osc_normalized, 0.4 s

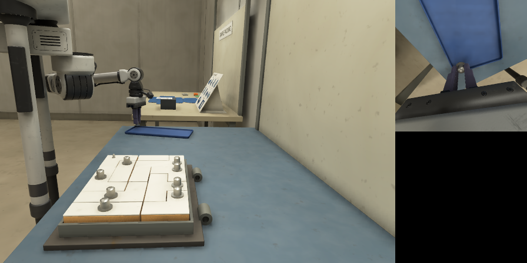R 501 229 42, 0 -1 -100, -65 -76 0, 16. Base. Camera 243 -1010 316, 42 87 -25, 91 -42 3

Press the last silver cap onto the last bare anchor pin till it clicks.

[0.284, -0.468, 0.129, 0.000, 0.000, 0.000, 1.00, 0.000, 0.000, 0.000]
